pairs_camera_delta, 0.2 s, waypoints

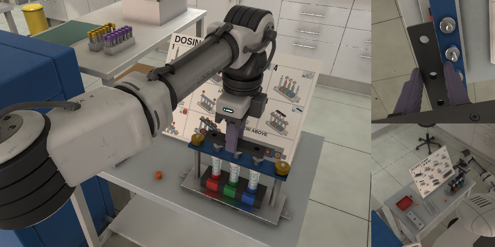R 98 34 589, 1 80 60, 48 -53 70, 27. Base. Camera 579, -1 -79 -61

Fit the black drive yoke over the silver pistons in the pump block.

position x=+1 y=-1 z=+2 grip=-9
